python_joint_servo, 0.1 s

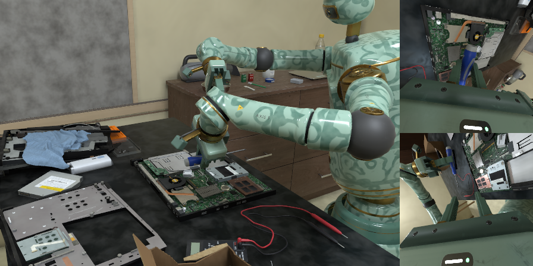R joints 105 -2 -74 65 -82 81 13, 511 190 222, -33 72 -61, 28 -55 -79, 40. L joints 90 89 -71 103 140 -81 -111, 506 404 134, 28 -51 -81, 50 -65 58, 23. Torso joints 168. Camera 288 1239 532, 24 -90 -36, -96 -26 1
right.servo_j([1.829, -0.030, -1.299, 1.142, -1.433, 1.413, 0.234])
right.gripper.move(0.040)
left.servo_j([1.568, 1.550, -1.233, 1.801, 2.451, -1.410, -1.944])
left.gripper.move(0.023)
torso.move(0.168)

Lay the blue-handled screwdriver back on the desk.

right.servo_j([1.827, -0.033, -1.300, 1.136, -1.432, 1.416, 0.229])
left.servo_j([1.622, 1.499, -1.245, 1.689, 2.356, -1.703, -1.688])
left.gripper.move(0.001)
